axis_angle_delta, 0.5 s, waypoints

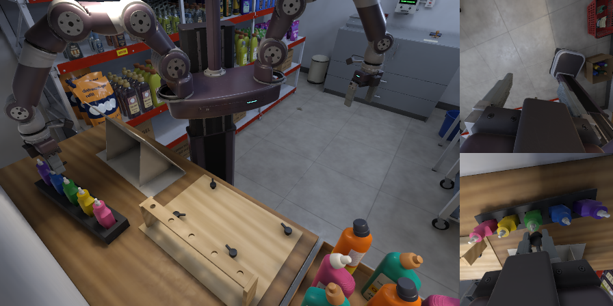R 122 -614 199, 0 1 -100, -83 -56 0, 24. L 238 498 295, 0 0 -100, 0 -100 0, 94. Base. Camera 889 -309 762, -72 29 -64, 36 93 1

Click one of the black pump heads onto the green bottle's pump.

right position: 0.4 0.6 -0.8; gripper: 0.1
left position: 0.0 0.0 0.0
base: 0.0 0.0 0.0
